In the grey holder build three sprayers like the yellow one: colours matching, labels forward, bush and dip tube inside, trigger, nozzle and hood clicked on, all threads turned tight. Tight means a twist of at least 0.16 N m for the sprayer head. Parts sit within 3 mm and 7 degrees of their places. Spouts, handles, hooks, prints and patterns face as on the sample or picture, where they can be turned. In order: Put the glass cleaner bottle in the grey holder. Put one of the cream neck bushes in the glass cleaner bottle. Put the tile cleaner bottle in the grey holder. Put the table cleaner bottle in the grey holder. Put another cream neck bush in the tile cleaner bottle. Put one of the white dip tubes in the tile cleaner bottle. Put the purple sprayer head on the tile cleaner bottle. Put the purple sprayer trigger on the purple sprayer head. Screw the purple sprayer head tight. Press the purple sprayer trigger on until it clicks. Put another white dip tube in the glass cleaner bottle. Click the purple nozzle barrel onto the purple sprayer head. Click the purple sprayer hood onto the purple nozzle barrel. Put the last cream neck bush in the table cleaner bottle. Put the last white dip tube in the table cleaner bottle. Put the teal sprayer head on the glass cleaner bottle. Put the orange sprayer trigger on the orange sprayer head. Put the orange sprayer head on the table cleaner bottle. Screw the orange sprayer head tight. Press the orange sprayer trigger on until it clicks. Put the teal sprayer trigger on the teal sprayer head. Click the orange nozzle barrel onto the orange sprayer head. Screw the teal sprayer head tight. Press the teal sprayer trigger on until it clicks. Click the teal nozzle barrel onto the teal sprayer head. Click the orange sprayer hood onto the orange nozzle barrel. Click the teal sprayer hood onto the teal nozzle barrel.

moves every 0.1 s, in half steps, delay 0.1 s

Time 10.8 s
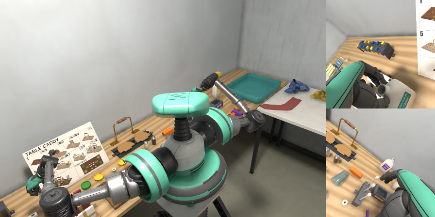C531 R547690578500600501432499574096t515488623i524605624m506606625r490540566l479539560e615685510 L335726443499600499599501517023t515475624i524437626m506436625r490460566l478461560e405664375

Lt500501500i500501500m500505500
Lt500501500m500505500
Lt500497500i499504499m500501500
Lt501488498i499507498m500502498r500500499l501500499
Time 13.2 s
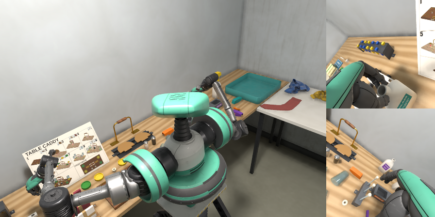C531 R547690578500600500433500574096t515488623i524605624m506606625r490540566l479539560e598704517 L335726443499600499599501517019t516473624i524440626m506440625r490457556l478458551e405664375

hold
hold
R482508492500496500500t500504501i500493501m500496500e506498494 L501480502500502500500
R460518481500490500500t500510501i500487501m500490500e513494491 L505456504500508500500
R436530469500486500500t500511501i500486501m500488500e509498491 L510434515500526500500
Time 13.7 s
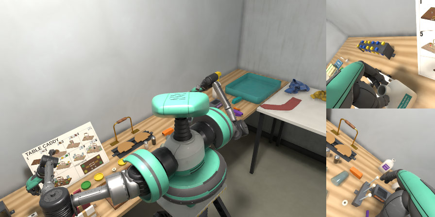C531 R543692576500600501430500572093t515492624i524598626m506602625r490540566l479539560e599704516 L336722443499600499599501514019t516473624i524440626m506439625r490457556l478458551e405663374

R415540460500482500500t500512500i500489500m500488500 L518424525500544500500t503479494i497513495m500508496
R401546455500478500500t500511500i500496500m500489500 L524422532502556499500
R398548453501478502500t500506500i500496500m500495500 L526424536501562497500
R395548452499478503500t500502500i500501500m501500500 L527424538499564498500
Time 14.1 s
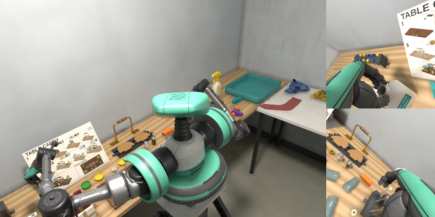C531 R526700569501600500422500562069t515505624i524588626m506589625r490540566l479539560e598704517 L340708448499600500599501483019t516473625i524440626m506440625r490457556l478458551e407661369

R395548452499476503500t500510500i500495500m500496500r500500499l500500499 L527424538500564500500
R395548452501476502500t500502500i500499500m500497500r500499500l500500499 L530424539502564499500
R395548452501478502500t500510500i500495500m500494500r500500499 L530424539502564499500
R395546452499478503500t500496500i500501500m501500500r500500501l500500501 L528428535500562500500
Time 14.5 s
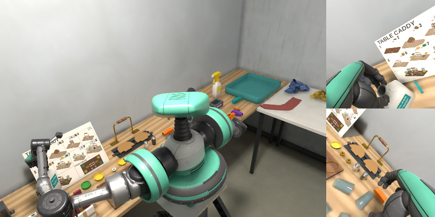C531 R501711557501600501412500547060t515511624i524585626m506585625r490540566l479539559e593702523 L347690457499600500577501436019t516473625i524440626m506440625r490457556l478458551e407659369

R393548453499476503500m500501500e434526524 L523436531500556500500e493476522
R393548453501476502500e421538517 L518450525499542498500
R393548453501478502500t500498500 L511464517500528500500
R395546452501478502500r500500499 L506484508500514500500
